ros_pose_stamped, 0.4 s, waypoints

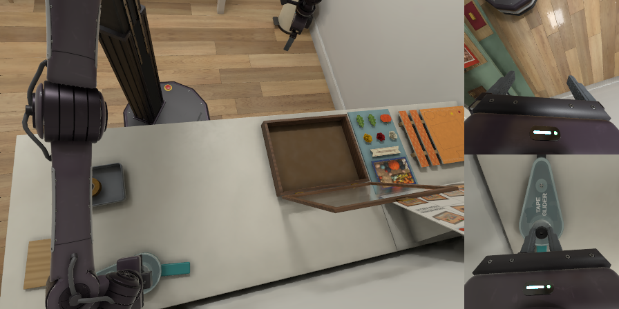R 281 -724 59, 0 0 -100, -45 89 0, 24. L 480 286 48, 0 0 -100, 0 100 0, 110. Base. Camera 365 -578 777, 6 35 -94, 94 31 17
right_pose: {position: {x: 0.2814, y: -0.7243, z: 0.0588}, orientation: {x: -0.232, y: 0.973, z: 0.000, w: 0.000}}
right_gripper: {position: 0.0241}
left_pose: {position: {x: 0.4803, y: 0.2865, z: 0.0481}, orientation: {x: 0.000, y: -1.000, z: 0.000, w: 0.001}}
left_gripper: {position: 0.1100}
base: {forward: 0.0000, left: 0.0000, turn_left: 0.000}

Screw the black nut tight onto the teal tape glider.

right_pose: {position: {x: 0.2816, y: -0.7233, z: 0.0548}, orientation: {x: 0.212, y: 0.977, z: 0.001, w: -0.001}}
right_gripper: {position: 0.0003}
left_pose: {position: {x: 0.4807, y: 0.2858, z: 0.0483}, orientation: {x: 0.000, y: -1.000, z: 0.000, w: 0.001}}
base: {forward: 0.0004, left: 0.0000, turn_left: 0.001}
